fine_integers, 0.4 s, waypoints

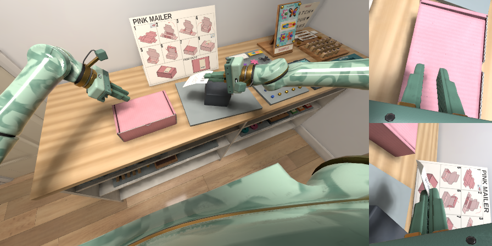R 507 -251 183, 67 65 -36, 26 25 93, 0. L 564 61 139, 3 -58 -81, -100 -4 -1, 19. Base. Camera 139 -24 523, 51 -18 -84, -34 -94 0
50716,-25084,18267,8823,21033,14414,12,56415,6064,13891,19034,-18386,6172,1885,0,0,0

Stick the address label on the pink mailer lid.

49528,-10695,16039,11456,16495,13265,0,56420,6057,13886,19033,-18389,6188,1885,5,0,-1
